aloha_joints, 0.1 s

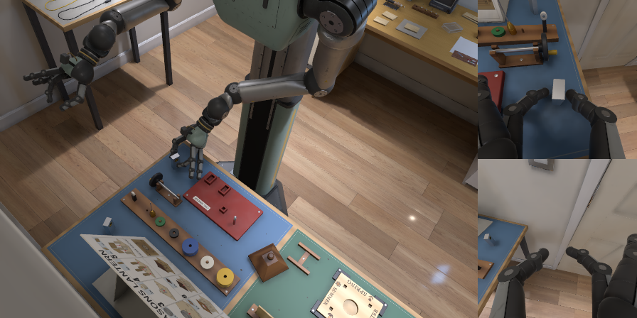R joints -18 35 7 121 -21 -37 120, 559 -340 1072, 86 8 -50, 21 -95 22, 27, tips 0 -23 145, 23 103 129, 0 22 147, -23 103 129. L joints -24 -3 -49 91 41 -20 81, 354 -65 842, 73 -15 -67, -20 -98 0, 26, tips 0 23 145, 23 -102 129, 0 -21 147, -23 -102 129. Torso joints 925. Base. Camera 845 508 1847, -51 -33 -79, -64 76 9
[-0.422, -0.054, -0.849, 1.597, 0.714, -0.347, 1.411, 0.21, 0.000, 0.023, 0.145, 0.023, -0.102, 0.129, 0.000, -0.021, 0.147, -0.023, -0.102, 0.129, -0.318, 0.612, 0.116, 2.116, -0.369, -0.640, 2.090, 0.21, 0.000, -0.023, 0.145, 0.023, 0.103, 0.129, 0.000, 0.022, 0.147, -0.023, 0.103, 0.129, 0.925, 0.000, 0.000, 0.000]

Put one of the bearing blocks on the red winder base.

[-0.422, -0.053, -0.849, 1.598, 0.714, -0.348, 1.410, 0.20, 0.000, 0.022, 0.145, 0.023, -0.102, 0.129, 0.000, -0.020, 0.147, -0.023, -0.102, 0.129, -0.314, 0.606, 0.107, 2.113, -0.361, -0.643, 2.080, 0.21, 0.000, -0.023, 0.144, 0.023, 0.103, 0.129, 0.000, 0.021, 0.147, -0.023, 0.103, 0.129, 0.924, 0.000, 0.000, 0.000]
